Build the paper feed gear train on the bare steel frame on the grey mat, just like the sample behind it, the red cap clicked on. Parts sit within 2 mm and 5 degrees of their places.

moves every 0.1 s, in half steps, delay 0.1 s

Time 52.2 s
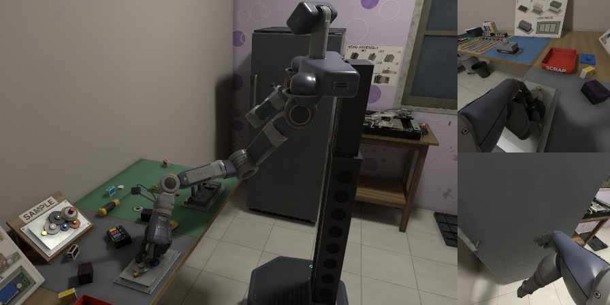C524 R580649754467584542579500562096t515488623i521606624m504606625r487607622l472604602e538624650 L436675446454587481462500592011t518472607i518435608m507457574r490460564l479461559e516632525

Lr500499502l500500501
L502494499
L502476499
L502454503
L509434521
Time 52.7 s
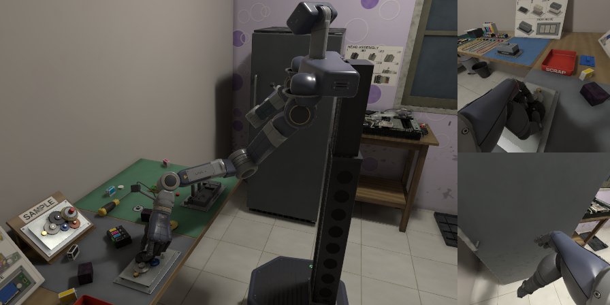C524 R580648754467584542579500562096t515488623i521606624m504606625r487607622l472604602e538624650 L437671446454587481462500592011t518472607i518435608m507457574r490460566l479461560e516632525

L516426542500502500500
L522446570500510500500
L525472589500516500500
L528490598501516497500e560524540
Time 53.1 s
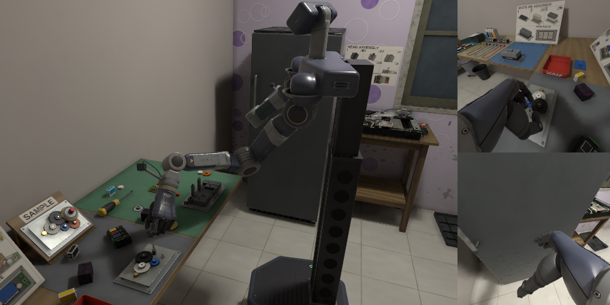C524 R580649754467584542579500562096t515488623i521606624m504606625r487607622l472604602e538624650 L440658459453586483466500594011t518472607i518435608m507457574r490460566l479461560e519632532

L530498600501518497500e562522533
L528500598501518497500
L528502598501518497500
L527502600502518499500
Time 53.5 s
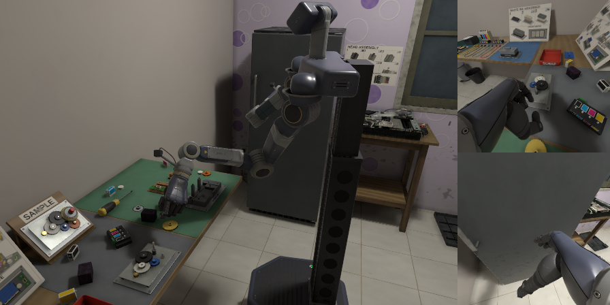C524 R580649754467585542579500562096t515488623i521606624m504606625r487607622l472604602e538624650 L446657481452587489479501598011t518472607i518435608m507457574r490460566l479461560e534638538

L527502600502518499500
L528502601501518497500
L530502600501518497500
L528500598501518497500
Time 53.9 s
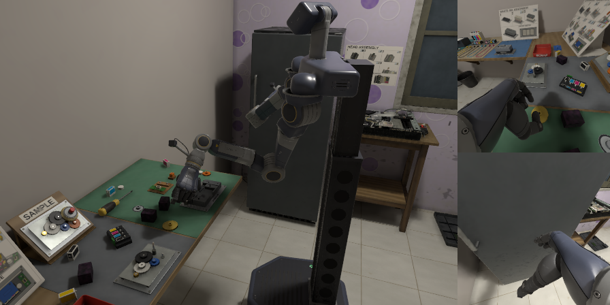C524 R580649754467585542579500562096t515488623i521606624m504606625r487607622l472604602e538624650 L452657504452588496493501600011t518472607i518435608m507457574r490460566l479461560e547642539

L528500598501518497500e534504504
L527500600501518497500e530502509
L527502600501518497500e524500508
L527502600501518497500
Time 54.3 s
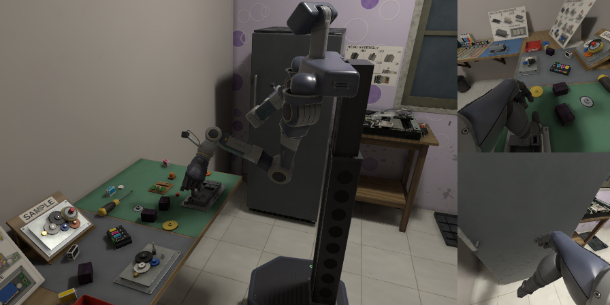C524 R580649754467585542579500562096t515488623i521606624m504606625r487607622l472604602e538624650 L458657526453588502506501600011t518472607i518435608m507457574r490460566l479461560e555644538

L528500598502518499500
L528498598502518499500
L527498600501518497500
L527498600501518497500
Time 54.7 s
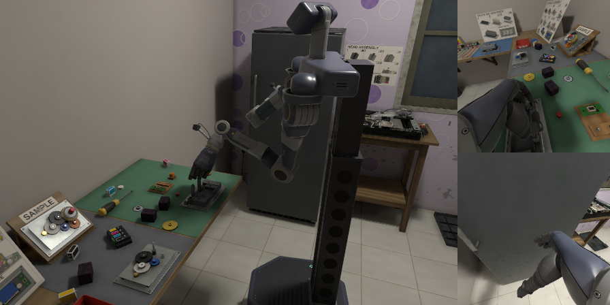C524 R580649754467584542579500562096t515488623i521606624m504606625r487607622l472604602e538624650 L464658548455589508520501598011t518472607i518435608m507457574r490460566l479461560e559643540

L527500600502518499500
L528500598502518499500e511484531
L528500598501518497500
L527500600501518497500
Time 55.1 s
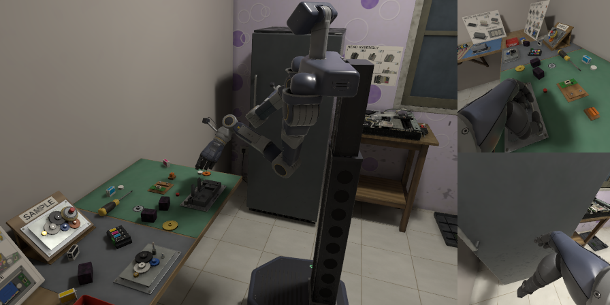C524 R580649754467585542579500562096t515488623i521606624m504606625r487607622l472604602e538624650 L470658571457589514533500595011t518472607i518435608m507457574r490460566l479461560e561641546

L526504598500518500500
L525518593500516500500
L523538583502512499500
L517558556502508499500
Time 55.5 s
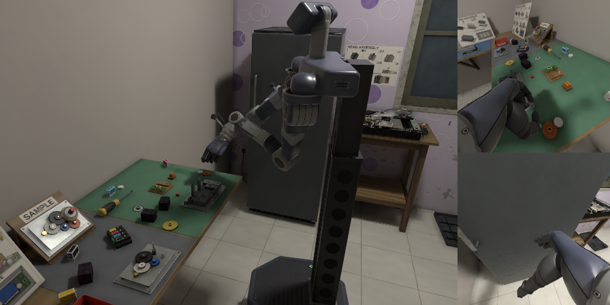C524 R580649754467585542579500562096t515488623i521606624m504606625r487607622l472604602e538624650 L476661593460590519544501590011t518472607i518435608m507457574r490460566l479461560e561637552

L509570525
L503564505
L502546499
L502524496
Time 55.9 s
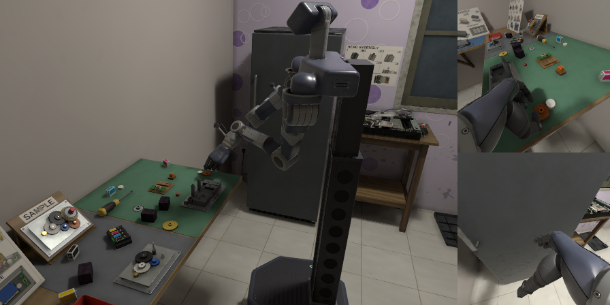C524 R580649754467585542579500562096t515488623i521606624m504606625r487607622l472604602e538624650 L478675599461590520546500589011t518472607i518435608m507457574r490460566l479461560e561636553

Le505496504
hold
hold
L492506503t500499500
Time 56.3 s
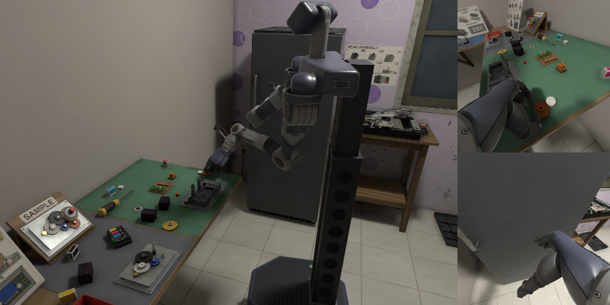C524 R580649754467585542579500562096t515488623i521606624m504606625r487607622l472604602e538624650 L478677599461590520546500589011t518472607i518435608m507457574r490460566l479461560e561636553

L484514508t500497499i500502499m500500499r500500499l500500499
L483518506t500498500i500502500m499500500r500501500l501500500
L489518505t500498499i500502499r500500499l500500499
L496516501t500498499i500502499m500500497r500500497l500500498
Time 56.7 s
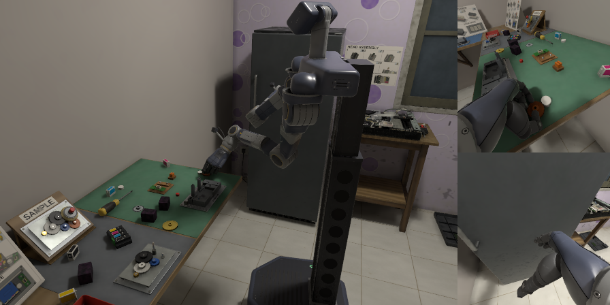C524 R580649754467585542579500562096t515488623i521606624m504606625r487607622l472604602e538624650 L474680600461590520546500589009t518470606i518436607m506457573r490460566l479461559e559635555

L499510498t500500499i500501500m500500501r500499500l500500501
L501504497t500498500i500502500m500500499r500500499l501500499
Lt500501501i500499501m500500502r500500502l501500501
L502500499
Ll500500501
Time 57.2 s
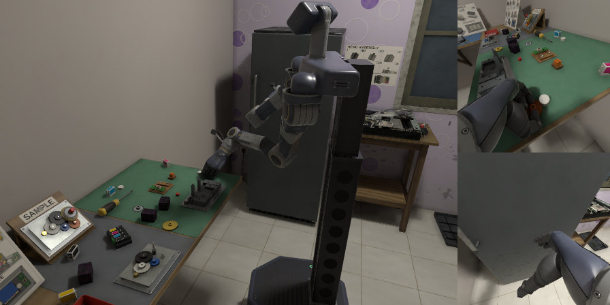C524 R580649754467584542579500562096t515488623i521606624m504606625r487607622l472604602e538624650 L474682601461590520546500589007t518469606i518437607m506457573r490460565l479461559e558634555

Lt500497501i500504501
Lt500496501
Li500505500
Lt500497500i501505500
Lt499501499i500502499
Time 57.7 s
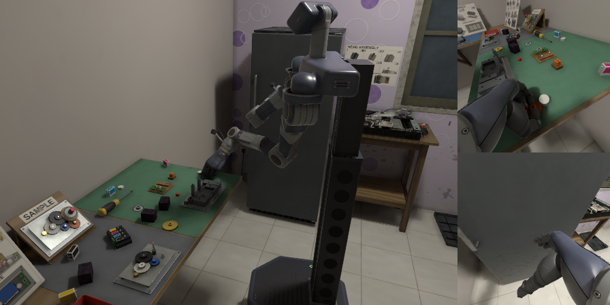C524 R580649754467585542579500562096t515488623i521606624m504606625r487607622l472604602e538624650 L474682601461590520546500589002t518466607i518440608m506457574r490460566l479461559e558634555

Lt500499498i501503498m500500498r500500498l500500498
Lm500500497r500500497
Lt500497499i500503499m500500497l501500497
Lm500500497r500500497
Li500503499m500500497r500500497l501499498
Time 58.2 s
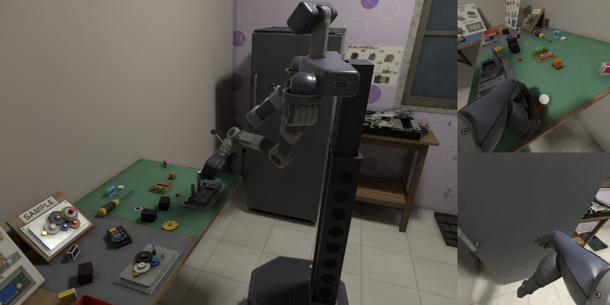C524 R580649754467585542579500562096t515488623i521606624m504606625r487607622l472604602e538624650 L474682601461590520546500589002t518466606i519441607m506457571r490460563l479461557e558634555

hold
Lm500500497r500499498l500499498
L505498497
L508498497
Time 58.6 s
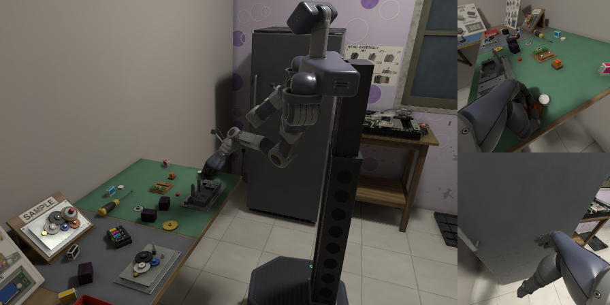C524 R580649754467585542579500562096t515488623i521606624m504606625r487607622l472604602e538624650 L474682601461590520546500589002t518466606i518441608m506457567r490459560l479460555e558634555

L508496497m500499500r500499499
L508494497t500498499
L505486497m500500501
L503478498r500500501
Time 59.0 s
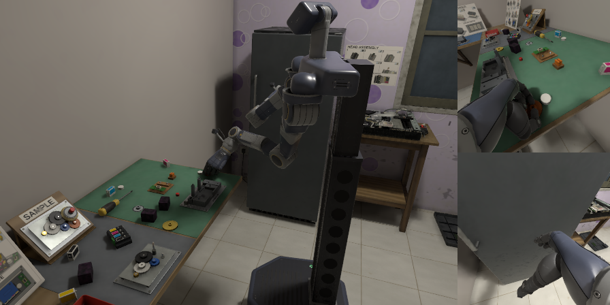C524 R580649754467585542579500562096t515488623i521606624m504606625r487607622l472604602e538624650 L475681600461590520546500589002t518466606i518442608m506456567r490458559l479460554e559635554

L499460498l500500501
L497442495
L494422483
L491412465
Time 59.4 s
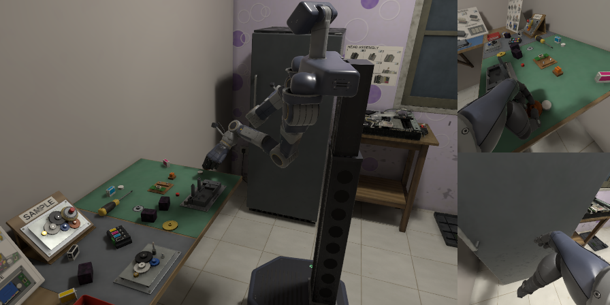C524 R580649754467585542579500562096t515488623i521606624m504606625r487607622l472604602e538624650 L475671600461590520546500589002t518466606i518442608m506456567r490459560l479460555e559634555

L489428436500494500500
L484454410500488500500e506516480
L483478397500486500500e506522472
L485494393500486500500e504524462
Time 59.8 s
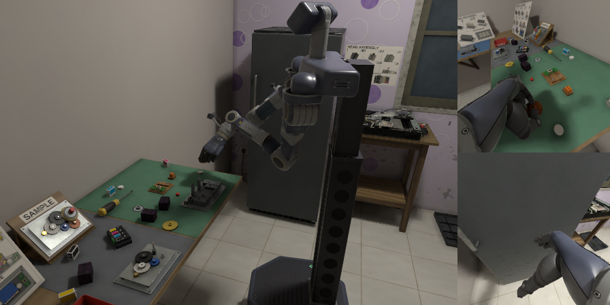C524 R580649754467585542579500562096t515488623i521606624m504606625r487607622l472604602e538624650 L471658585460590518541500591002t518466606i518442608m506456567r490459560l479460555e560636553

L487500392500486500500e501524458
L487500392498486501500e500522460
L485500390498486501500e499520462
L485498390500486500500m500500501e499516465
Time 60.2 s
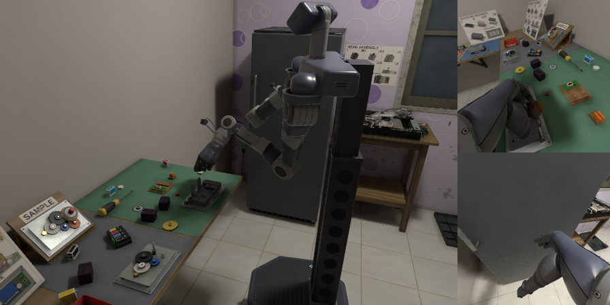C524 R580649754467585542579500562096t515488623i521606624m504606625r487607622l472604602e538624650 L468658561458590514532500595002t518466606i518442608m506456567r490459560l479460555e561642544

L487498392500486500500e496514469
L487500392500486500500e496512472
L487500392500486500500
L487500392500486500500
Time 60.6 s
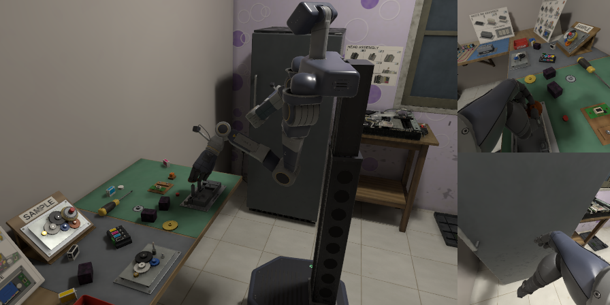C524 R580649754467585542579500562096t515488623i521606624m504606625r487607622l472604602e538624650 L464658537457590510522499598002t518466606i518442608m506457568r490459560l479460555e560645536

L487500392498486501500
L487500392498486501500
L485498393500488500500
L485498390500488500500
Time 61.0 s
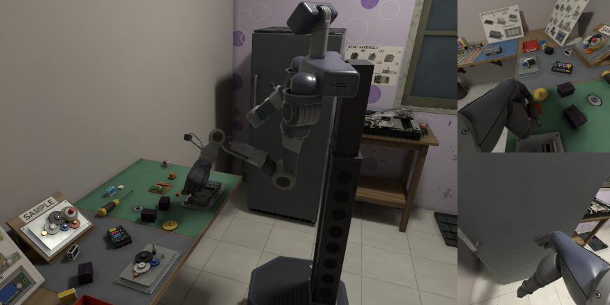C524 R580649754467585542579500562096t515488623i521606624m504606625r487607622l472604602e538624650 L460658514456590505512500599002t518466606i518442608m506457568r490459560l479460555e557646532

L487500392500486500500
L487500392498486501500e464490514
L487500392499486503500
L485500393501486502500
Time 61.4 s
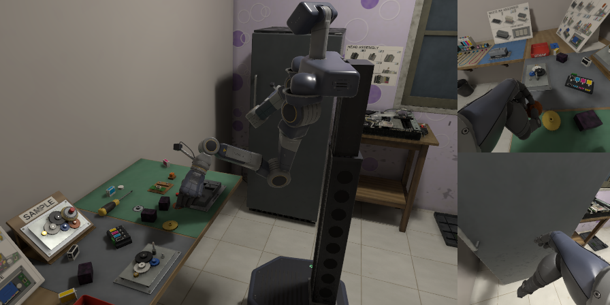C524 R580649754467584542579500562096t515488623i521606624m504606625r487607622l472604602e538624650 L457658490456590501502500600002t518466606i518442608m506457568r490459561l479460555e551645533

L485500393500486500500t501498500
L485500393498486501500t501497499m500499499r500500499l500500499
L487506392498486501500
L487516396498488501500
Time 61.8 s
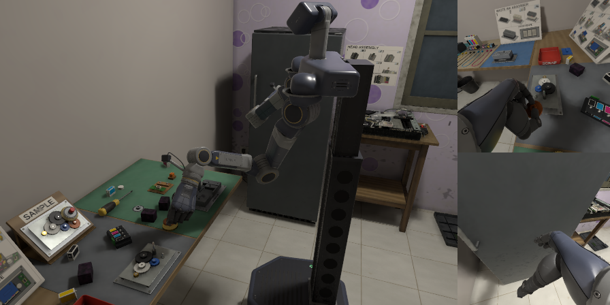C524 R580649754467585542579500562096t515488623i521606624m504606625r487607622l472604602e538624650 L453658466456590497492499600002t518466606i518442608m506456568r490459560l478460555e538642534

L490536418498492501500m500500499
L493552445
L497554473
L500546493
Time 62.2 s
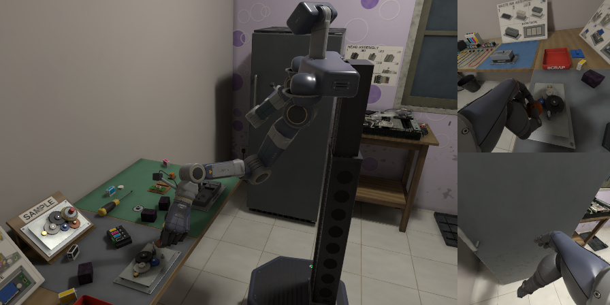C524 R580648754467585542579500562096t515488623i521606624m504606625r487607622l472604602e538624650 L451667450457590494487500599002t518466606i518442608m506456567r490459560l478460554e529639529

L501526502t500498499
L501508502m500500501
hold
hold
L500502500r500500501l501500501
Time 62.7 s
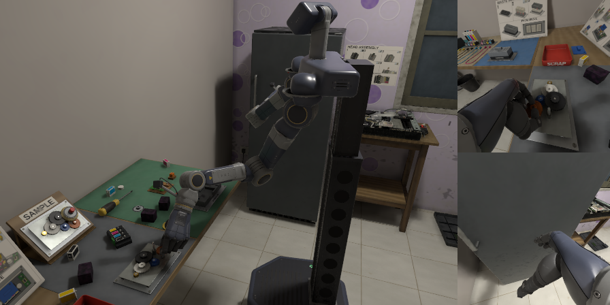C524 R580649754467585542579500562096t515488623i521606624m504606625r487607622l472604602e538624650 L451671450456590494487500599002t518466606i518442608m506456567r490459560l478460554e531641528

hold
L500506500
L501508497
L501510497
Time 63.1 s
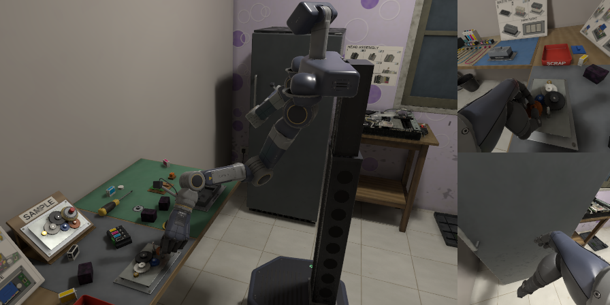C524 R580649754467585542579500562096t515488623i521606624m504606625r487607622l472604602e538624650 L450672451456590494487500599002t518466606i518442608m506456567r490459561l479460555e531641528

L502512499
L502512499
L502510499
L502512499
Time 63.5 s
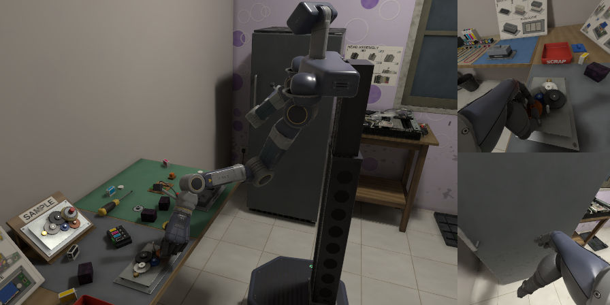C524 R580649754467584542579500562096t515488623i521606624m504606625r487607622l472604602e538624650 L450674450456590494487500599002t518466606i518441608m506456567r490459561l479460555e531641528

L502512499
L502510499
L503506501
hold
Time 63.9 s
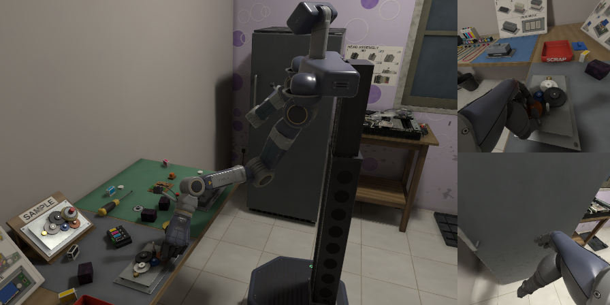C524 R580649754467585542579500562096t515488623i521606624m504606625r487607622l472604602e538624650 L450677450456590494487500599002t518466606i518441608m506456567r490459561l479460555e532641527

hold
Lt500499500
Li500501500
Lt500501500i500499500
Lt500502500i500498500
Lt500503501i500497500
Lt500502500
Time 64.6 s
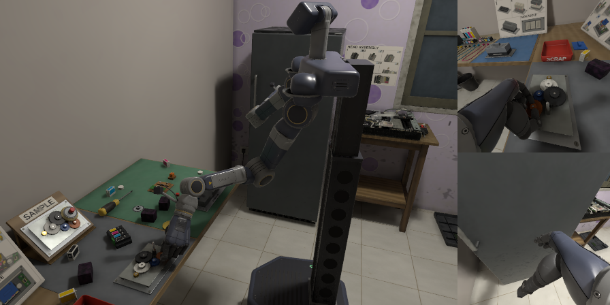C524 R580649754467585542579500562096t515488623i521606624m504606625r487607622l472604602e538624650 L450677451456590494487500599004t518467606i518440608m506456567r490459561l479460555e532641527

hold
hold
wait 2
Li499500500
hold
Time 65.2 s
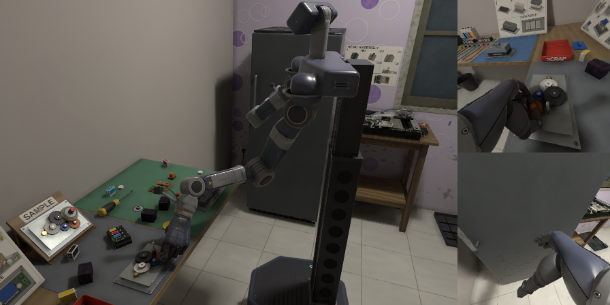C524 R580649754467585542579500562096t515488623i521606624m504606625r487607622l472604602e538624650 L450677451456590494487500599006t518468606i518438608m506456567r490459561l479460555e532641527

L501496497t500502500i499498500
L501476497
L500452500i500498500m500500502r500500501l500500501e483490511
L500430512t499500500m500501504r500501503l500500502e480486518
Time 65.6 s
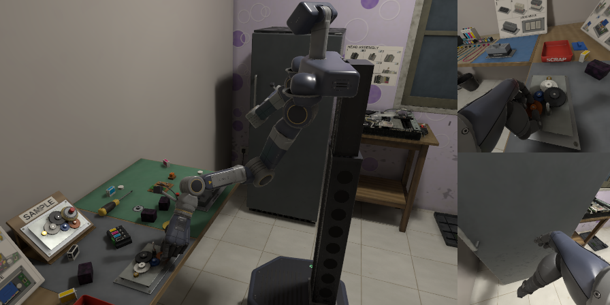C524 R580649754467585542579500562096t515488623i521606624m504606625r487607622l472604602e538624650 L450675451457590494487500599008t518470606i518437608m506456567r490459561l479460555e532641527

L504420528m500501505r500502503e485486521
L504434557m500500504r500501503l500500502
L505458580m500500503
L505478592r500500502l500500502
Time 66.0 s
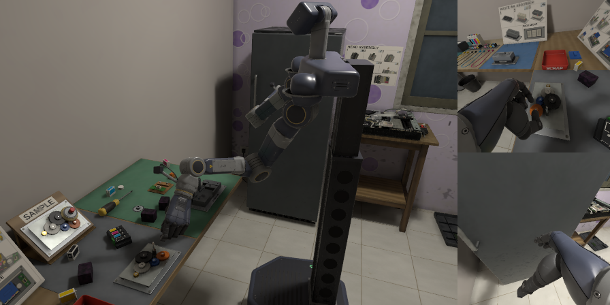C524 R580648754467584542579500562096t515488623i521606624m504606625r487607622l472604602e538624650 L451660458456590494487500599008t518470606i518436608m506457572r490460564l479460557e530639532

L506494597l500501501
L504502598
L504508598502500499500l500501501
L504526590
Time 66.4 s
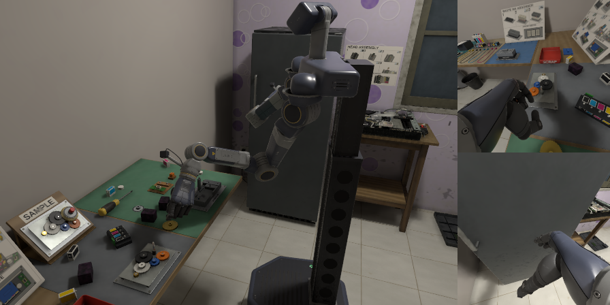C524 R580649754467585542579500562096t515488623i521606624m504606625r487607622l472604602e538624650 L452657479456590494487500599008t518470606i518436608m506457574r490460566l479460559e539641537

L504546579
L502562551
L503570522e523508492
L503562505e514506493
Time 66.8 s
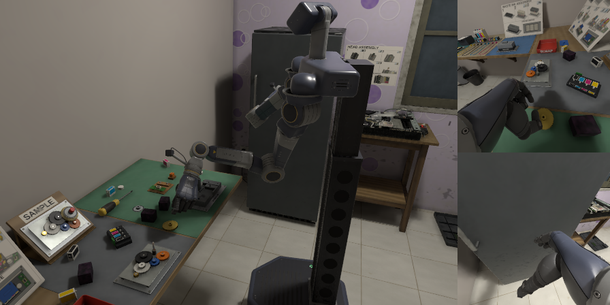C524 R580649754467585542579500562096t515488623i521606624m504606625r487607622l472604602e538624650 L452666496456590494486500599008t518470606i518436608m506457574r490460566l478461559e546643538

L503544501
L502522499
hold
hold
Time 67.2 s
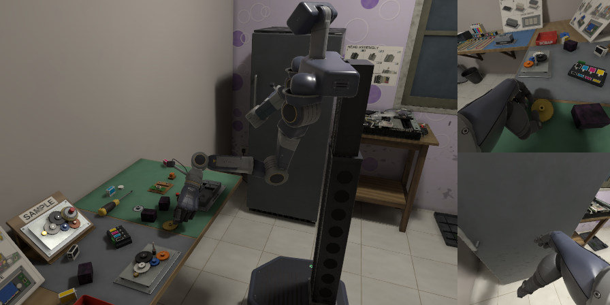C524 R580649754467585542579500562096t515488623i521606624m504606625r487607622l472604602e538624650 L452676497457590494486500599008t518470606i518436608m506457574r490460566l478461559e549644536

hold
L501500497
hold
L491508497
L481516493
L481520493
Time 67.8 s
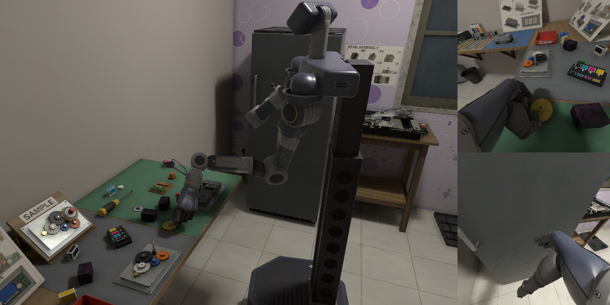C524 R580649754467584542579500562096t515488623i521606624m504606625r487607622l472604602e538624650 L451677496457590494487500599008t518470606i518436608m506457574r490460566l478461559e548644536

L485522495
L493518497
L499512498
hold
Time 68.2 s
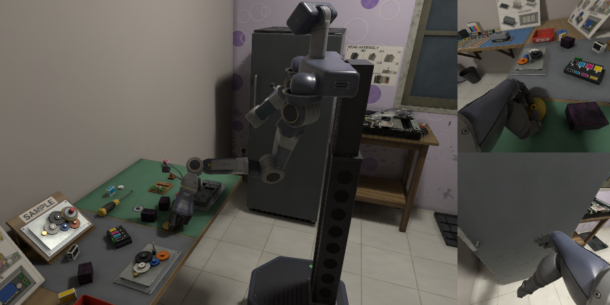C524 R580649754467585542579500562096t515488623i521606624m504606625r487607622l472604602e538624650 L448682496457590494487500599008t518470606i518436608m506457574r490460566l478461559e545643537

hold
hold
Lt500496500i500504500
Li500505500
hold
